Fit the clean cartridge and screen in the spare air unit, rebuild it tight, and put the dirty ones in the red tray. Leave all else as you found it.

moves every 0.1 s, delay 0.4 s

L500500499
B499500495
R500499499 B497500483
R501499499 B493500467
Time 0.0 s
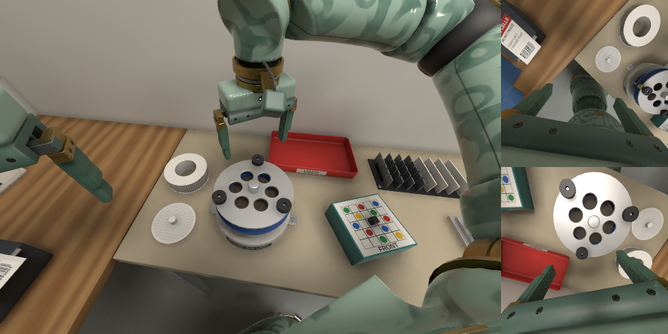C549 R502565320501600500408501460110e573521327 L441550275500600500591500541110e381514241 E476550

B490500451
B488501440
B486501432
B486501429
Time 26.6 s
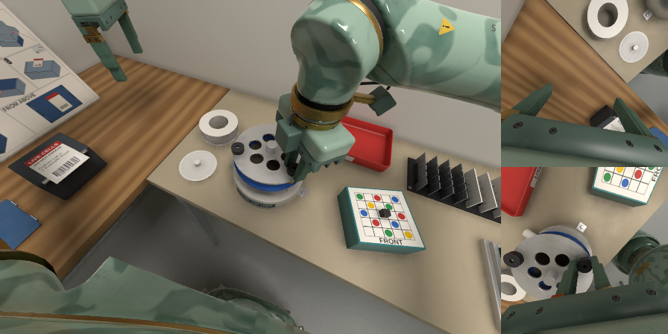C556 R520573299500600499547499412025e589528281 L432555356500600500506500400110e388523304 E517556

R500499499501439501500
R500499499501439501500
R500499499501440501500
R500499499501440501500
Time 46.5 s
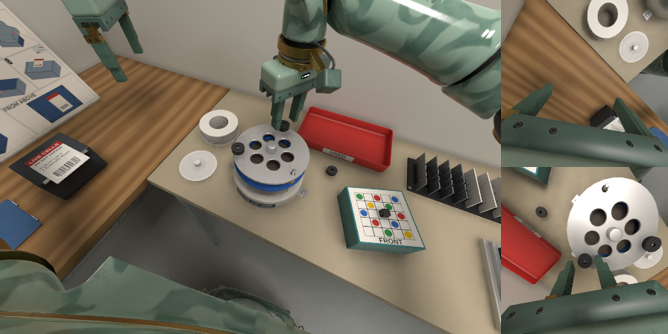C556 R518572328500600500415500448037e576530286 L432555357500600500506500400110e388523304 E517556

hold
hold
hold
R501499500501476500500
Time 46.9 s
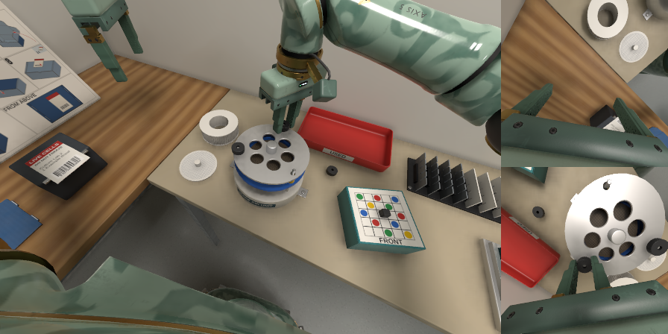C556 R518574328500600500414500448024e576531286 L432555357500600500506500400110e388523304 E517556

R501499500501451500500
R501499500501440500500
R501499500501438500500
R501499500501438500500
R501499500502438500500
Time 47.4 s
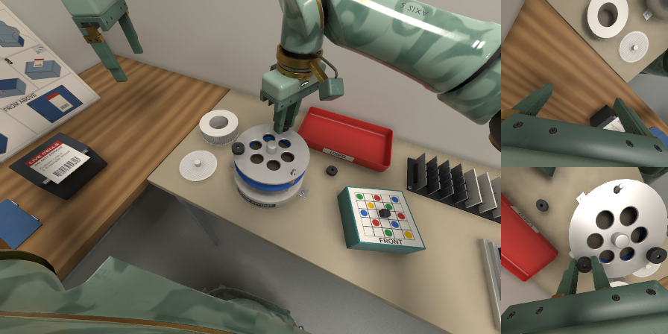C556 R518574328500600500429500430023e576531286 L432555357500600500506500400110e388523304 E517556

R501499500502438500500
R501499500502439500500
R501499500502439500500
R501499500502438500500
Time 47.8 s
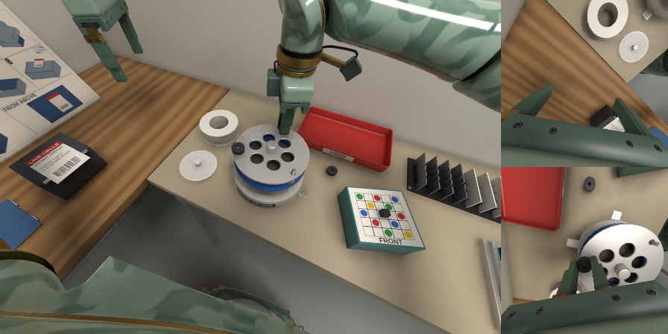C556 R518574328500600500510500400023e576525286 L432555357500600500506500400110e388523304 E517556

R501499500502438500500
R501499500502438501500
R500499500502439501500e502495498
R500499500502439501500
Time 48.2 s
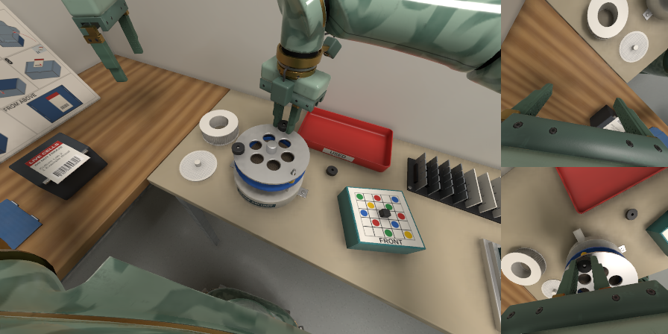C556 R518574328500600499584499445023e576521285 L432555357500600500506500400110e388523304 E517556

R500499500502438501500
R501499500501439501500
R501499500501439501500
R501499500501439501500
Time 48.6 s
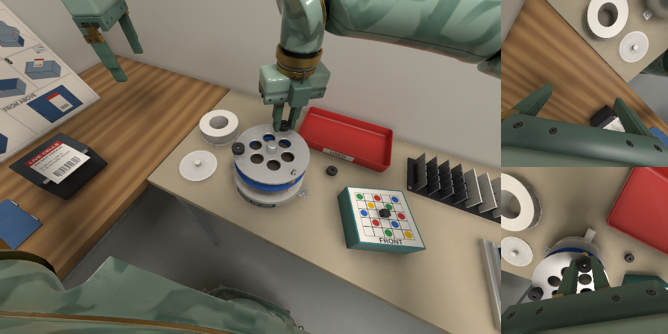C556 R518574328500600500595500531023e575517284 L432555357500600500506500400110e388523304 E517556

R501499500501440501500
R500499500501440500500
R500499500502439500500
R500499500502439501500
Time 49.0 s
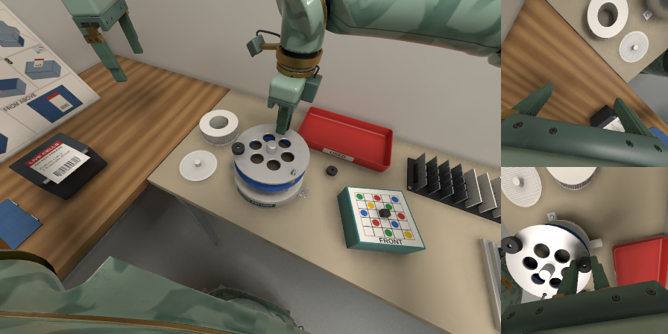C556 R518574328500600500534500594023e575515284 L432555357500600500506500400110e388523304 E517556

R501499500502439501500
R501499500502439500500
R500499500502440500500
R500499500502448501514
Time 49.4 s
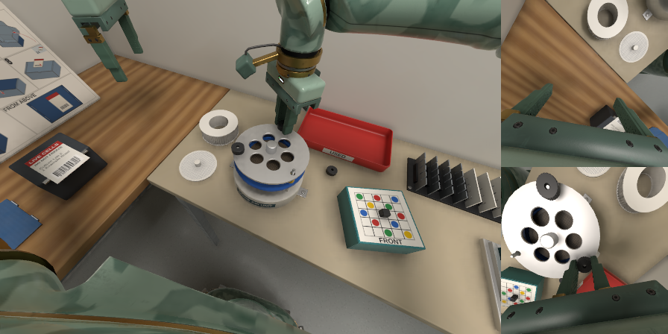C556 R518574328500600500448501586023e574512283 L432555357500600500506500400110e388523304 E517556

R500499500501488501500
R500499500500533500500
R500499499500556500500e502506502
R500499499500561500500
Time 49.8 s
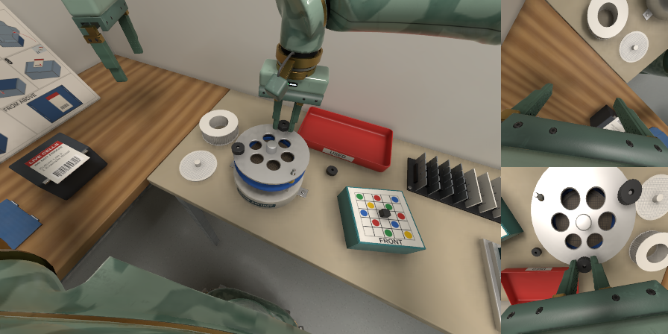C556 R518574328500600500401500515023e574511283 L432555357500600500506500400110e388523304 E517556

R501500500500561500500
R500499500500560500500
R499499499499560501500
R500500499499561501500
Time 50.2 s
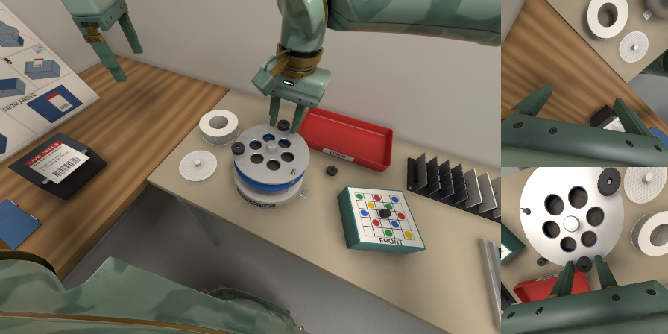C556 R518574328500600500418500557037e574511283 L432555356500600500506500400110e388523304 E517556

R500500499499561500500
R500499499500560500500
R500499499500561500500
R500500499499562500500e501509502
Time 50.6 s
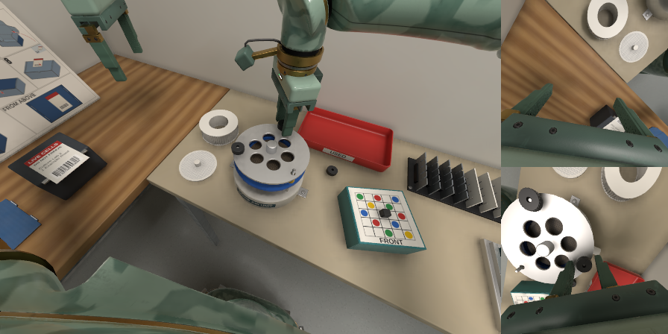C556 R518574328500600500493500600037e575513283 L432555356500600500506500400110e388523304 E517556

R500500499499560500500
R500500500499561500500
R500500500499561500500
R500499499500560500500
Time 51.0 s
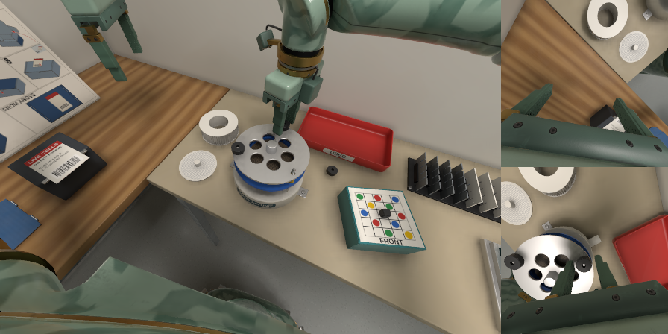C556 R518574328500600500574500568037e576515284 L432555356500600500506500400110e388523304 E517556

R500499499500560500500
R500499499499560500500
R500500500499561500500e501512502
R500500499499561500500
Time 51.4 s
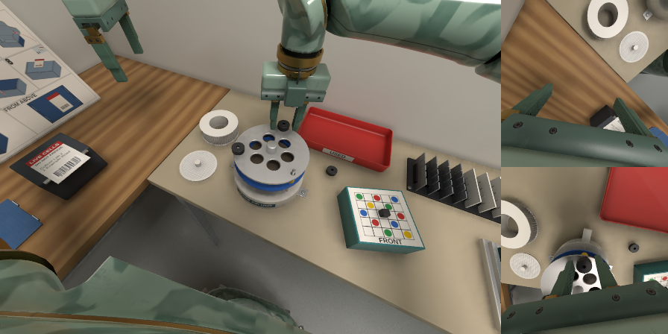C556 R518574328500600500600500496037e576519285 L432555357500600500506500400110e388523304 E517556

R500499499499561500500
R500499499499560500500
R500500499500561500500
R501500500499561500500
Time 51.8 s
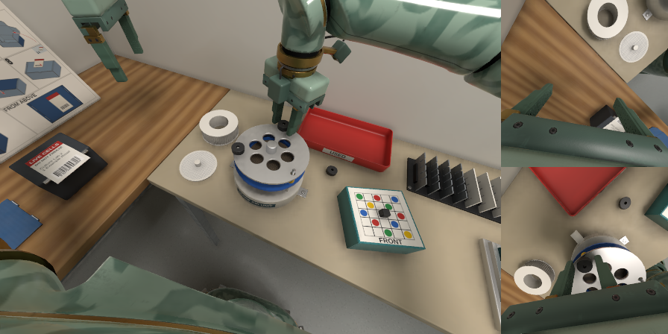C556 R518574328500600500550500413037e576522285 L432555357500600500506500400110e388523304 E517556

R501499500499561500500
R500500499499552500472
R499500499500511500500
R501500501501466500500
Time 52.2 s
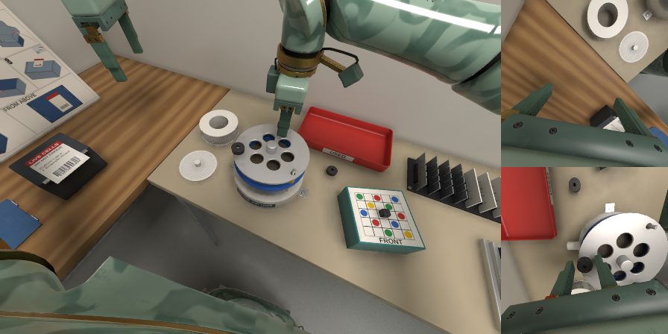C556 R518574328500600501464501407037e577526286 L432555356500600500506500400110e388523304 E517556

R500499501501443500500e500492499
R500499500502439500500
R500499500502438500500
R500499500502438500500
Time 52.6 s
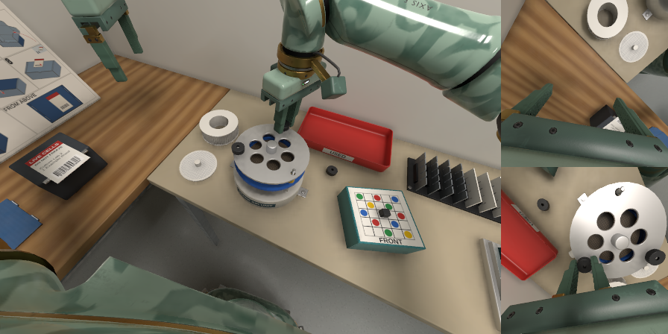C556 R518574328500600500429500430023e576529286 L432555357500600500506500400110e388523305 E517556

R500499500502438500500
R500499500502439500500
R500499499502439500500
R500499499502440501500
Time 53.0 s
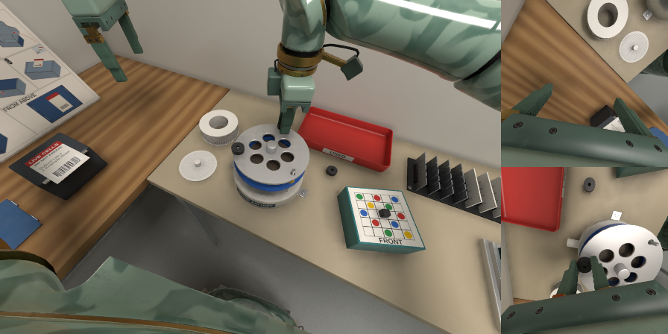C556 R518574328500600499510499401023e576525286 L432555357500600500506500400110e388523304 E517556

R500499499502439501500
R500499499502439501500
R500499499501439501500
R500499499501439501500
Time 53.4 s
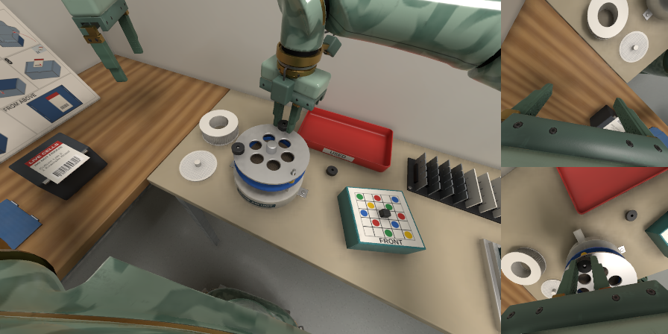C556 R518574328501600499578499437023e576520285 L432555357500600500506500400110e388523304 E517556

R501499499501439501500
R501499499501439501500
R501499499501439500500
R501499499501439500500
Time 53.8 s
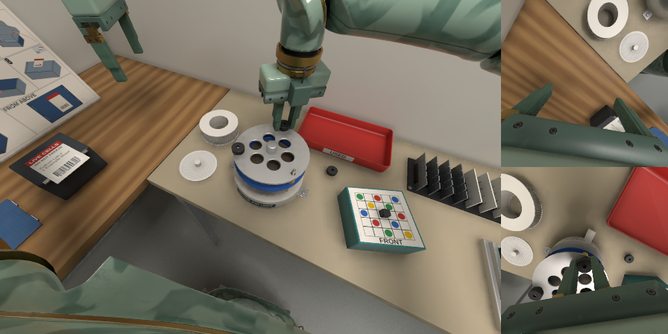C556 R518574328500600500595500532023e575517284 L432555357500600500506500400110e388523304 E517556

R501499499501439501500
R501499500502439501500
R501499500502440501500
R501499500502439500500
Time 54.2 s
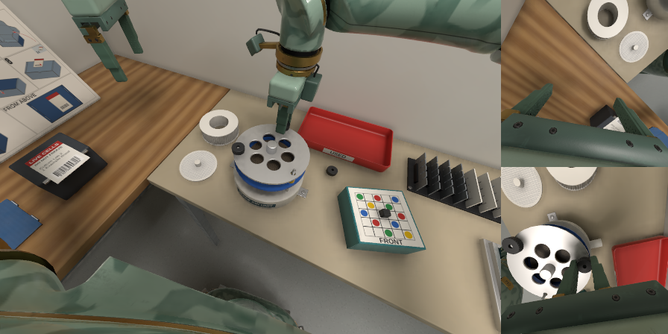C556 R518574328500600500545500590023e575514284 L432555357500600500506500400110e388523304 E517556

R501499500502439500500
R501499500502439500500
R501499501502439500500
R501499501502444501500
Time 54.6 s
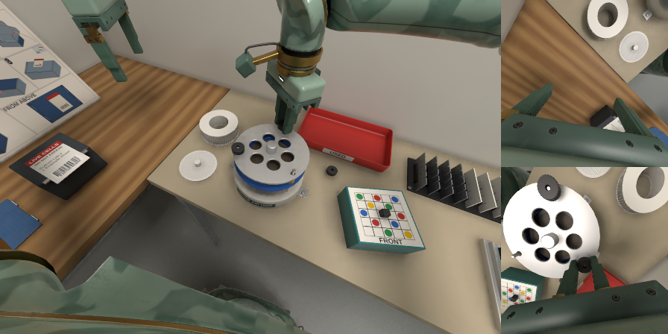C556 R518574328500600499459500591023e574512283 L432555357500600500506500400110e388523304 E517556

R501499501501464501500
hold
R500499501501498501500
hold
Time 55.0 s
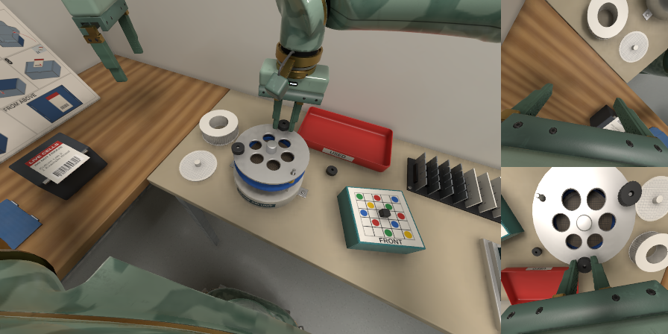C556 R518574328500600499401501513023e574510283 L432555357500600500506500400110e388523304 E517556

R500500500500500500500
hold
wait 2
R500499500501525501514
R500499501501550501500
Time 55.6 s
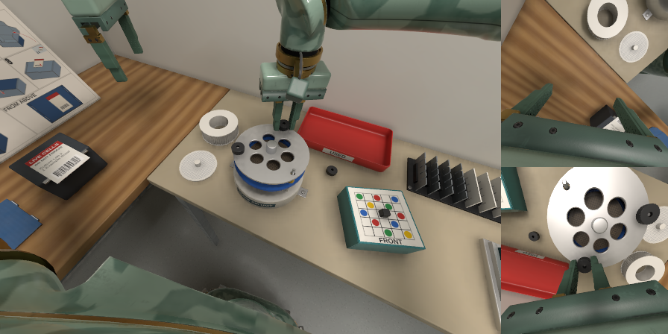C556 R518574328500600499400500492023e573510283 L432555357500600500506500400110e388523304 E517556

R500499500500561500500
R500500499499561500500
R500500499499561501500
R500499500499560501500
R500499500499561500500
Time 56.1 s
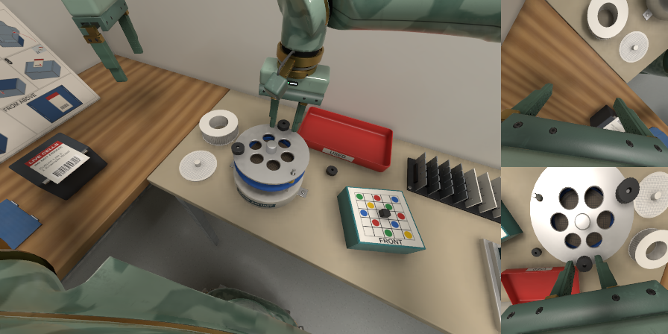C556 R518574328500600501407500537037e574510282 L432555357500600500506500400110e388523304 E517556

R500499499500561500500
R500499499500560500500
R500500499499561500500
R500500499499560500500e501507502
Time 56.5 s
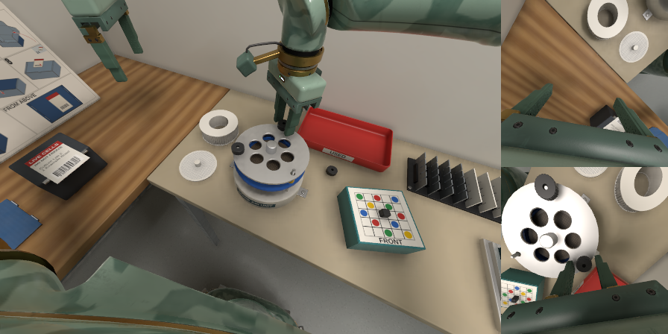C556 R518574328500600500460500592037e574511283 L432555357500600500506500400110e388523304 E517556

R500500499499561500500
R500499500500561500500
R500499499500560500500
R500499499500560500500
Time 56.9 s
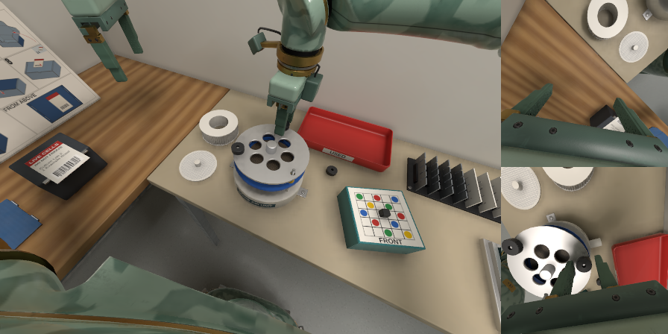C556 R518574328500600500557500582037e575512283 L432555357500600500506500400110e388523304 E517556

R500500500499561500500
R500500499499561500500
R500500499499561500500e502510502
R500499499499561500500
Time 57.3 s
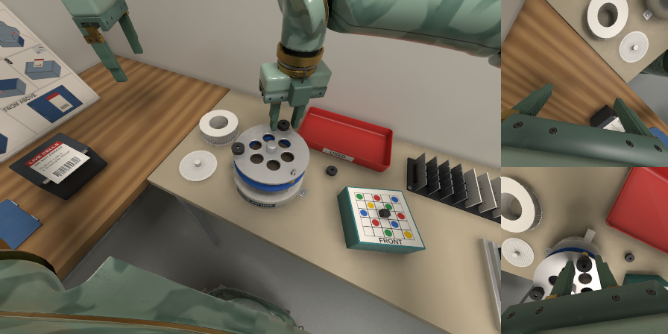C556 R518574328500600501600500508037e576515284 L432555357500600500506500400110e388523304 E517556

R500499500500560500500
R500499499500560500500
R500500499499561500500
R500500499499561500500
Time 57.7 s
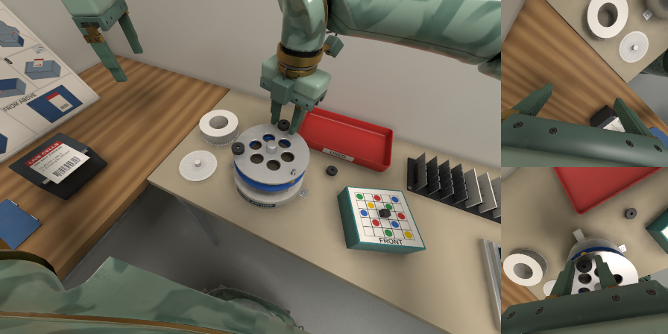C556 R518574328500600500568500426037e576518284 L432555356500600500506500400110e388523304 E517556

R500500499499561500500
R500499500500561500500e501512501
R501500500500552500472
R500500499500511500500
